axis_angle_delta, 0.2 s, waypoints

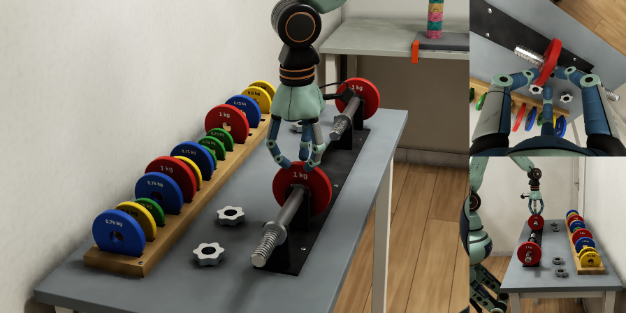R 342 158 142, -1 -1 -100, 4 100 -1, 31, tips 0 -24 147, 20 11 147, -20 12 147. Base. Camera 50 1155 635, 35 -84 -42, -93 -36 -6

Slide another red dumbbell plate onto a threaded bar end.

position: 1.2 -1.3 2.0; rotation: 0.00 0.00 -1.00 10.0; gripper: 3.9; thumb: 0.0 -0.4 0.0; index: 0.4 0.2 0.0; middle: -0.3 0.2 0.0
base: 0.0 0.0 0.0
